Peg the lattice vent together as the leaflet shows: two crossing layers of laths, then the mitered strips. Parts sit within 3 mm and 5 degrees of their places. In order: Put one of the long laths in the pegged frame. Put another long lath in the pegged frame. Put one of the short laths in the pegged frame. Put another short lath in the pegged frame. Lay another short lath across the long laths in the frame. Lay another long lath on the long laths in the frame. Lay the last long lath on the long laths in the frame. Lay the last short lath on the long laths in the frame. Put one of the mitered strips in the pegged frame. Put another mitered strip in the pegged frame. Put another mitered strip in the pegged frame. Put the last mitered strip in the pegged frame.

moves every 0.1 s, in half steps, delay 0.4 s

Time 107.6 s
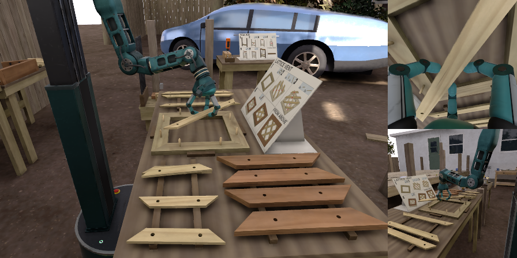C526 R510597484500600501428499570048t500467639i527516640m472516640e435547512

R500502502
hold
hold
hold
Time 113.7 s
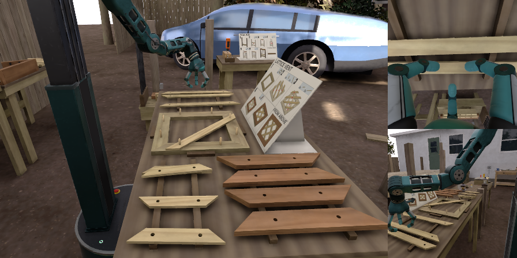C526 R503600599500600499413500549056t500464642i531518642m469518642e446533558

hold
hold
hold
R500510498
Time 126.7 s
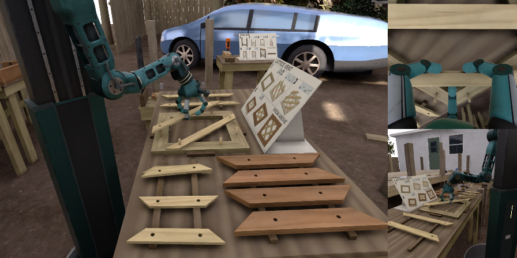C526 R495600490500600500405500469048t500469638i527516640m471517640e434548436

R502512501500500503500
R500512500
R498510499
R498508499
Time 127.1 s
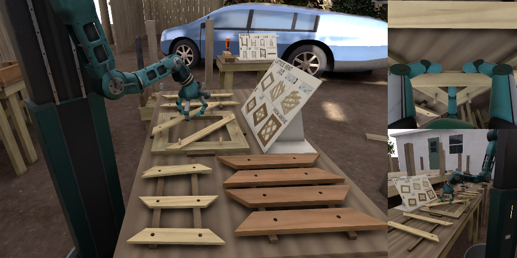C526 R495602490498600501405498469048t500469638i527516640m471517640e434548436

R500508500
hold
hold
hold
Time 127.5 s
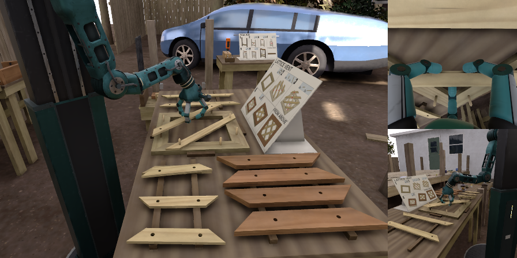C526 R495604490497600501405497469048t500469638i527516640m471517640e435548436

R500502500t500503499i495497498m507496498
R500508500m507496497
R500516500t500504498i494497497m508495496
R500520500
R500520500
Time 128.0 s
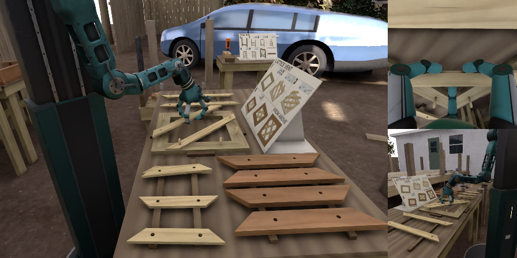C526 R496605490497600501405497469048t500469638i527516640m471517640e435548436

R500518500
R500514500t500501501i499499500m505497499
R500508500t500496504i504502503m500500502
R500504500t500493506i507504505m496502504
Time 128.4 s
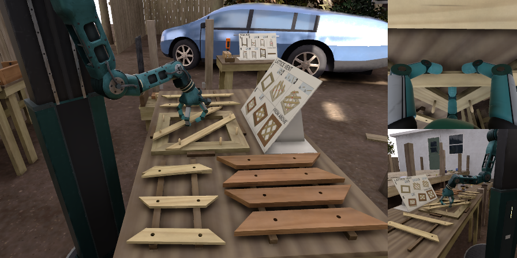C526 R496608490497600501405497469045t500470637i525515639m471517640e435548436

R500502500t500493505i508504505m496502504
Rm496502503
R500502500m498501501
hold
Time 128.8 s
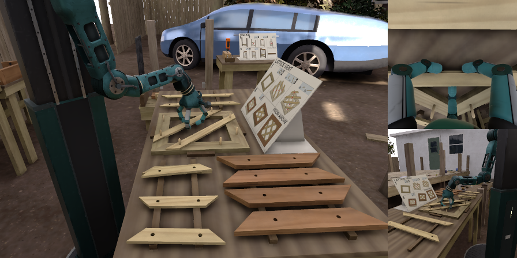C526 R496611490497600501405497469049t500468640i527516641m470517641e435548436

hold
R500490500
R498478499t500499501
R498458496
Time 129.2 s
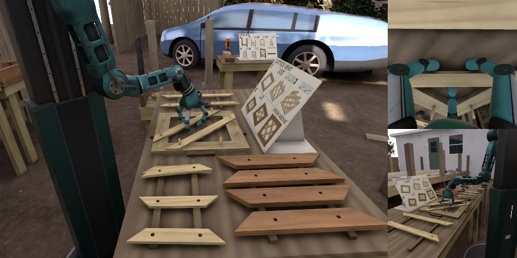C526 R496611490497600501405497469060t500462644i533519645m466519645e435548437

R499444489500504500500t500502498i498499497m502499497
R500442464500518500500t500504498i496497499m505497499
R497450435500530500500t500502498i498499498m502499498
R493464404500544500500t500503500i495497499m505497499
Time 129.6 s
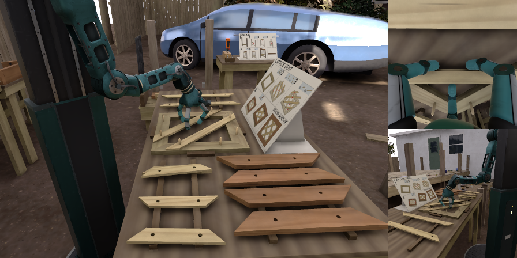C526 R495608490497600501405497469061t500462644i534519645m466519645e435548436

R492476383498554499500t500507498i491495496m509495496
R493484371497560500500t500499499i501501499m499501499
R493488368497562500500
R493492368497562500500
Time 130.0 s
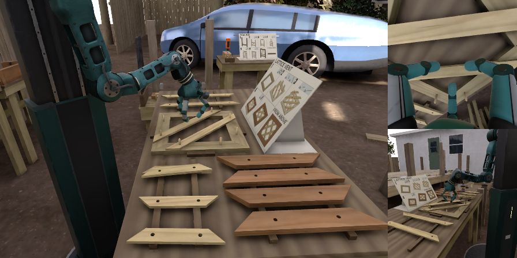C526 R495597480498600502401498484054t500464643i531518643m470518643e432549433

R491494370497562500500
R491498370497562500500
R493500368496562499500
R493504368496562499500
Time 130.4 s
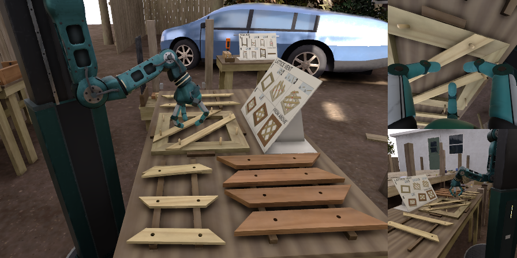C526 R494594454499600503404498526053t500465641i530517642m471517641e424550424

R493506368496562502500
R493510368496562502500
R494512367497562500500
R494514367497562500500
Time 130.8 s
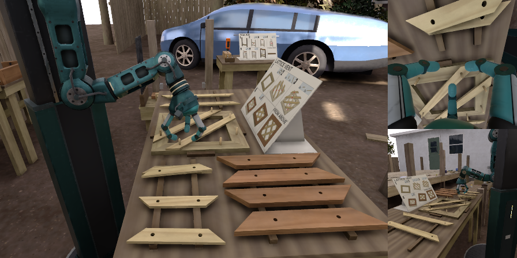C526 R492593427500600502424499565056t500464642i531518642m469518641e417550421

R493518371496560499500
R493520384494554501500
R496522401496546502500
R498518433497532500500
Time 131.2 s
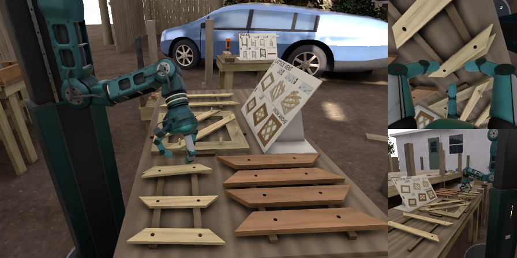C526 R490595400500600502459498591056t500464642i531518642m469518641e418550423

R500514464497516500500
R500508487
R500504497
R500502500
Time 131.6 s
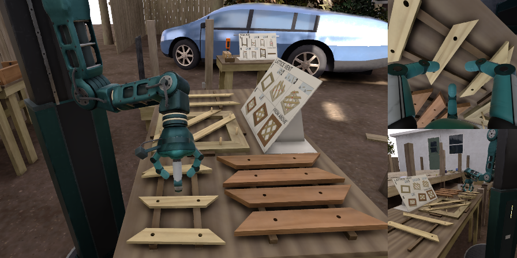C526 R489599378500600501495499600056t500464642i531518642m469518641e427550421

R500502500
hold
hold
R500512500
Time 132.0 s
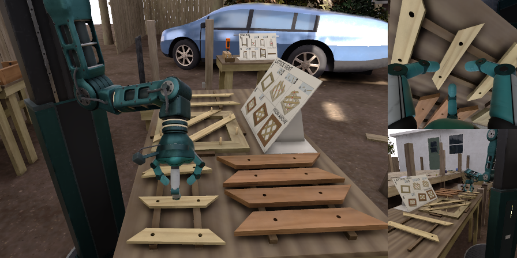C526 R489600375500600500499500600056t500464642i531518642m469518641e429550419

R499524502
R499536502500502500500
R500542500
R501536498500500500500
R501522498t500502498i498499496m502499496
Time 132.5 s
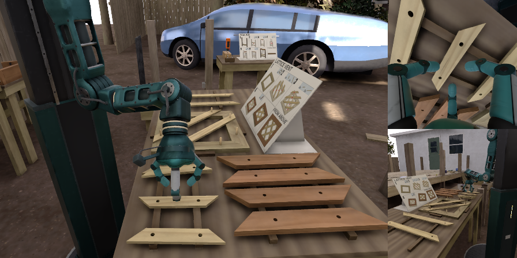C526 R489602375500600500499500600056t500464642i531518642m469518641e429550419

R500512500t500503498i499499500m502499500
R500510500t500504499i495497499m505497499
R499510502t500502497i499499498m501499498
R500510500t500500501i498499498m502499498
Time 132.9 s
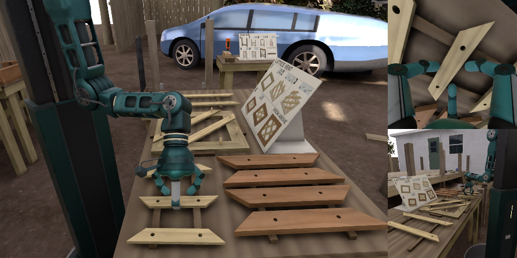C526 R489610375500600500499500600056t500464642i531518642m469518641e429550420

Rt500502500i497498498m503498498
R498504499
Rt500504498i497498498m503498498
Rt500504498
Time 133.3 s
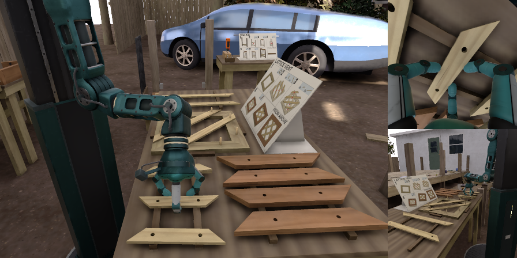C526 R489612375500600500499500600050t500466639i528516639m472516639e429550420

R500500500t500504498
hold
Rt500504498
hold
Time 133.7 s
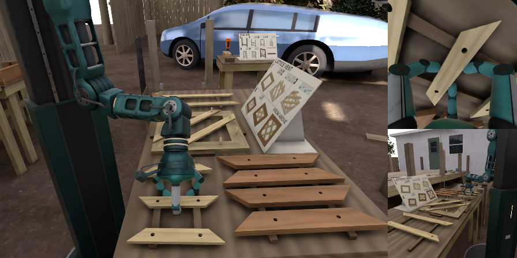C526 R489612375500600500499500600047t500466640i527515638m473515638e429550420

hold
R500496500
R500490500
R500474503
R504460508500496500500t500505498i499498499m501498499
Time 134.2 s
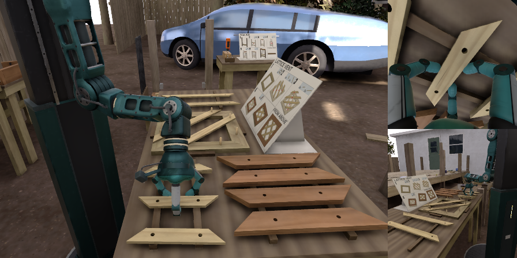C526 R489613375500600500499500600047t500466639i527515637m474515637e429550420

R515450527500486500500i499498500m501498500
R528448552500476500500i499498500m501498500
R544454584500464500500i499498500m501498500
R554464607502454501500t500504498i499498499m501498499
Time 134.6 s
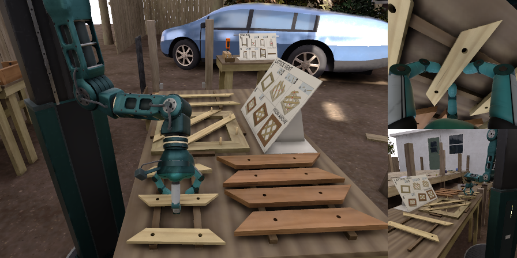C526 R489610375500600500499500600047t500466639i527515637m474515637e429550420

R561474617502450501500i499498499m501498499
R564480620502452501500i499498499m501498499
R563488622503456500500i499498499m501498499
R563492622503460500500i500498499m501498499
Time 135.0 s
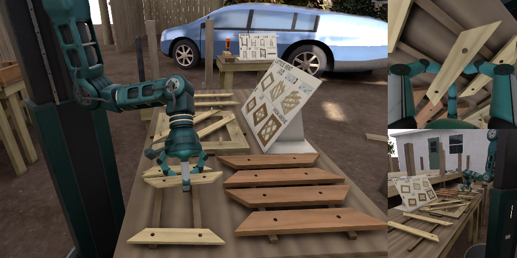C526 R495600385500600499483501599047t500467639i527516638m473515638e428550421

R565496623501466498500i500498500m501498500
R565500623501470498500i500498500m501498500
R563506622503476500500i499498500m501498500
R563510622503480500500i499498499m501497499
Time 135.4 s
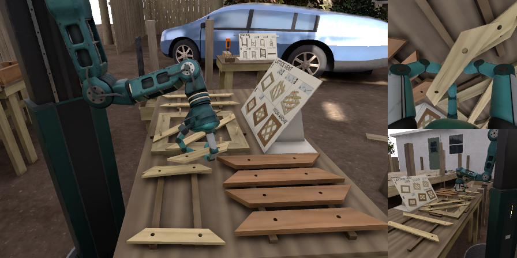C526 R507595410500600499451501587047t500467639i527515638m473515637e434549423

R559516611503484500500i499498499m501497499
R550518596501488498500i499498500m501497499
R534518564501492498500i499498500m501498499
R519514535i499498500m501498499
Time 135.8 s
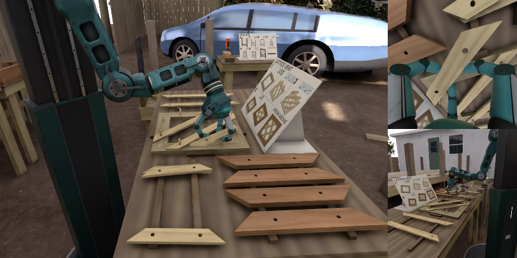C526 R520595435500600499433501574047t500467638i527516638m473515638e446546430

R506508512i499498499m501498499
R500502503i499498499m500498499
Ri499498499m500498499
Ri499498499m501498499
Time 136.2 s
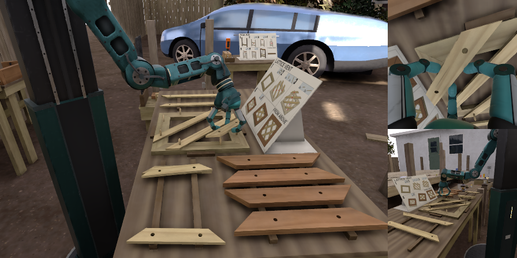C526 R530599455500600499426500568047t500467638i527516638m473515638e457541440

Ri500498500m501497500
Ri500498500m501497500
Ri500498500m501498500
Ri499497499m501498499
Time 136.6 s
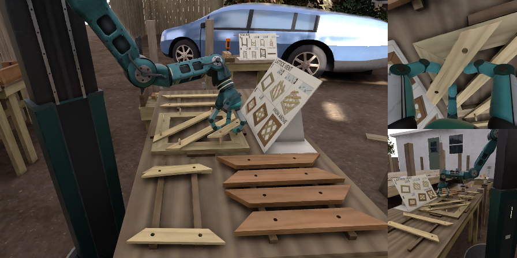C526 R531600457500600500426500567047t500467638i527515638m473515637e458540441

R501502498i499497499m501498499
R501504498i499497499m501498499
R500504500499500502500i499498499m501498499
R500508500500498503500i499498499m500498499
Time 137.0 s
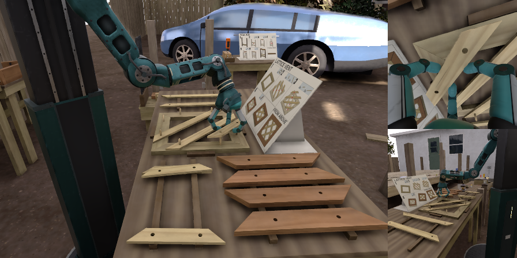C526 R531600457500600500426500567047t500467638i527516638m473515638e458540440

R500510500500498503500i499498500m500498500
R501512498i500498500m501498500
R501512498499500502500i500498500m501498500
R500512500i499497499m501497499
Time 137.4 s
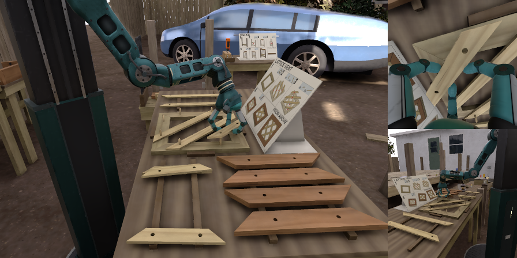C526 R531601457499600500426500567047t500467638i527515638m473515637e459540441

R500512500i499497499m501497499
R500508500i499497499m501497499
R500506500i499498499m501498499
Ri500498499m501498499
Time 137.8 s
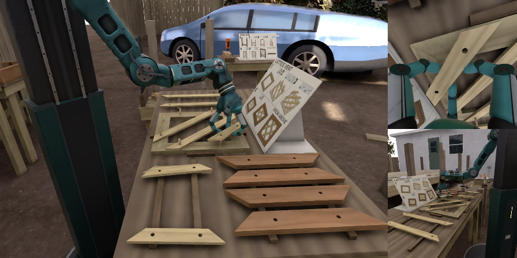C526 R531604457498600499426499567047t500467638i527516638m473515638e460539441

Ri500498500m501498500
Ri500498500m500498500
Ri499497500m500498500
Rt500506498i498497499m502497499
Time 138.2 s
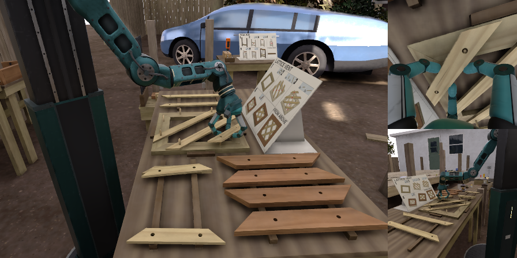C526 R531605457498600499426499567047t500467638i527515638m473515637e460539441

R498506499t500507497i496495498m504495498
R498512499i496495498m504495498
R498518499t500509494i495495496m505495496
R500520500t500506496i497496497m503496497
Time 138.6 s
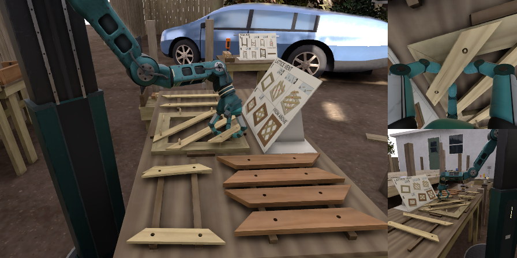C526 R531605457498600499426499567047t500467638i527516638m473515638e460539441

R500518500t500502499i499499499m501499499
R500510500t500499502i501501501m499501501
R500502500t500499503i502501501m498501501
R500496500t500498504i502501501m497501501
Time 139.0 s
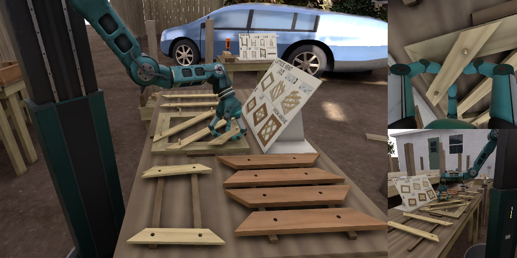C526 R531608457498600499426499567045t500467638i526515637m474515637e460539441

R500494500i503502501m497502501
R500494500t500493507i507504507m493504507
Rt500492507i507504508m494504508
Ri504502506m496502506
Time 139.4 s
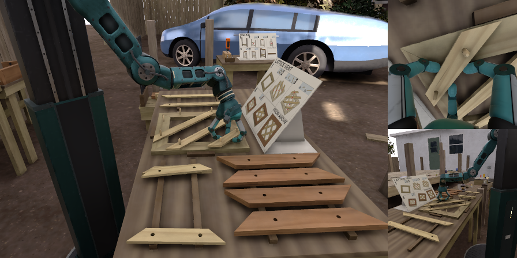C526 R531610457498600499426499567048t500465639i527516638m473515637e461539441

Rt500497502i500500502
Rt500497500i499499499
R502506497t500500497
R501496498t500500497
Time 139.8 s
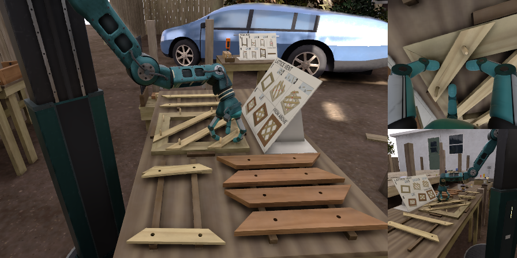C526 R531608457498600499426499567061t500463645i534520645m466520644e460539441

R500480497
R493458492500504500500t500499501
R482444481500508500500t500501500i498499498m502499497
R460444460500516500500t500502501i497498499m503498499
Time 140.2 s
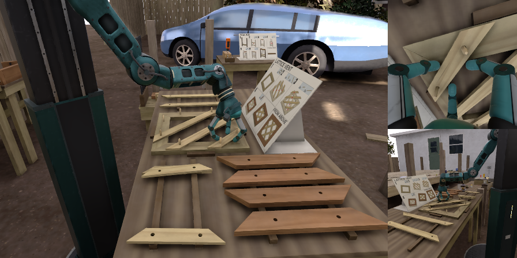C526 R531608457498600499425499567060t500463644i533519644m466519645e460539441

R442450435500526500500t500506498i492495497m508495497
R423464416500534500500t500501500i498499499m502499499
R413476406500536500500t500503499i495497498m505497498
R409486402500538500500t500506497i493496496m508496496
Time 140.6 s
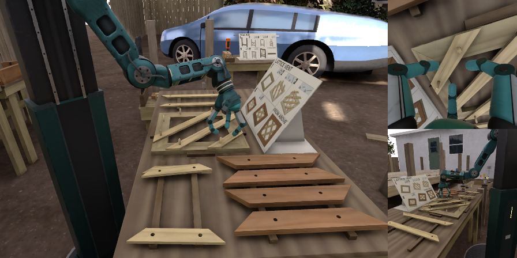C526 R529599454499600499428499570058t500463643i532519643m467519644e458540440

R408494399499540502500t500498499i503502500m497502500
R410504401497540500500
R410514403497540500500
R419522412497536500500
